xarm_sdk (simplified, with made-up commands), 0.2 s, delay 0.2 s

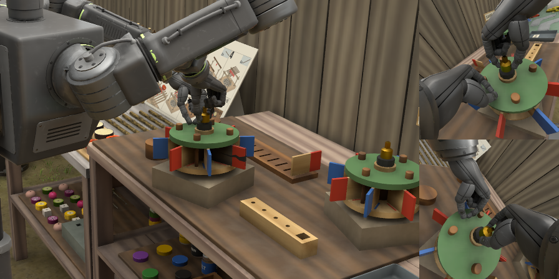R 461 -35 187, 0 -1 -100, 99 15 0, 11, tips 13 23 105, 12 56 106, 5 36 62, -8 34 55, -18 33 50. L 476 23 154, -27 -32 -91, -74 67 -1, 0, tips 17 -33 103, 14 -45 103, 6 -37 60, -8 -34 54, -18 -33 48. Base. Camera -556 -1138 705, 64 68 -36, 74 -68 3
right.set_servo_cartesian([460.6, -35.0, 187.2, -179.8, 0.4, 98.8])
right.set_gripper_position(111)
right.move_thumb(13.0, 23.1, 104.7)
right.move_index(12.3, 56.2, 105.6)
right.move_middle(5.3, 36.4, 62.1)
right.move_ring(-8.1, 33.8, 55.2)
right.move_little(-17.5, 32.7, 49.7)
left.set_servo_cartesian([476.1, 23.1, 154.0, -179.2, -24.8, -132.3])
left.set_gripper_position(0)
left.move_thumb(16.8, -32.6, 102.6)
left.move_index(14.2, -45.4, 102.9)
left.move_middle(5.6, -36.7, 60.4)
left.move_ring(-8.1, -34.4, 53.5)
left.move_little(-17.5, -32.8, 48.5)
base.move(0.0, 0.0, 0.0)

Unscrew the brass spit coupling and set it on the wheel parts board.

right.set_servo_cartesian([461.1, -36.4, 186.6, -179.8, 0.1, 145.3])
right.set_gripper_position(0)
right.move_thumb(17.3, 58.9, 86.5)
right.move_index(20.4, 18.8, 84.8)
right.move_middle(5.3, 36.4, 59.1)
right.move_ring(-8.1, 33.8, 52.2)
right.move_little(-17.1, 32.7, 47.3)
left.set_servo_cartesian([474.9, 23.1, 144.6, -179.9, -24.7, -132.0])
left.set_gripper_position(64)
left.move_thumb(12.9, -26.0, 104.6)
left.move_index(12.6, -53.1, 105.4)
left.move_middle(5.6, -36.6, 60.4)
left.move_ring(-8.1, -34.4, 53.6)
left.move_little(-17.2, -32.7, 48.5)
